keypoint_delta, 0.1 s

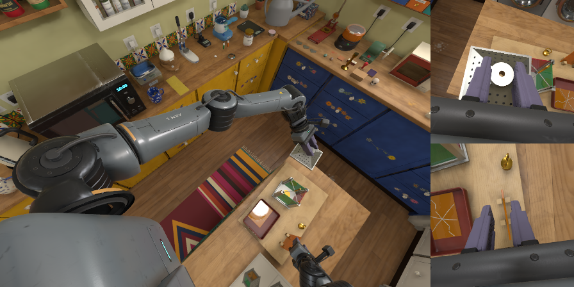R 356 799 -96, 31 90 31, 71 0 -70, 26. L 421 648 275, 58 64 -50, -65 0 -76, 31. Base. Camera 957, 0 90 43, 100 0 0

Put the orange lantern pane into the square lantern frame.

R497513499 L500500500520500524480500477 B500500500
